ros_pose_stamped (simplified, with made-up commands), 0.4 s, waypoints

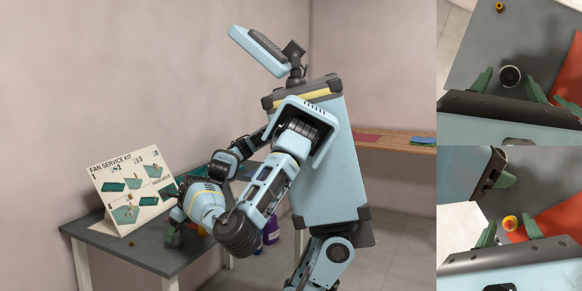R 375 144 52, 27 32 -91, 78 -63 1, 56. L 446 233 50, 41 -6 -91, -16 -99 0, 68. Base. Camera -31 1260 635, 28 -93 -24, -96 -27 -4
right_pose: {position: {x: 0.3754, y: 0.1442, z: 0.0516}, orientation: {x: -0.880, y: -0.423, z: -0.197, w: 0.089}}
right_gripper: {position: 0.0559}
left_pose: {position: {x: 0.4455, y: 0.2333, z: 0.0504}, orientation: {x: 0.974, y: -0.077, z: 0.214, w: 0.015}}
left_gripper: {position: 0.0680}
base: {forward: 0.0000, left: 0.0000, turn_left: 0.000}

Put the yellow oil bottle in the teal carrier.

right_pose: {position: {x: 0.3759, y: 0.1442, z: 0.0525}, orientation: {x: -0.879, y: -0.424, z: -0.198, w: 0.091}}
right_gripper: {position: 0.0259}
left_pose: {position: {x: 0.4454, y: 0.2333, z: 0.0510}, orientation: {x: 0.974, y: -0.077, z: 0.211, w: 0.015}}
left_gripper: {position: 0.0390}
base: {forward: -0.0001, left: 0.0000, turn_left: 0.000}
